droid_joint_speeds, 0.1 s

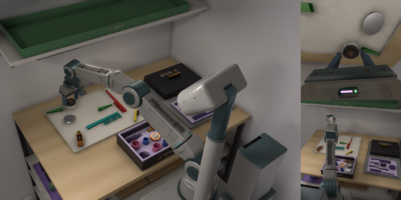R joints -12 58 10 42 -11 65 9, 785 199 52, 25 5 -97, -19 98 0, 63. Torso joints 354. Base. Camera -473 721 1145, 60 -49 -63, -61 -79 4

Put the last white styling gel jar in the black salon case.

[0.00, 0.02, 0.00, 0.02, 0.00, -0.04, 0.00, 0.43, 0.000, 0.000, 0.000, 0.00]
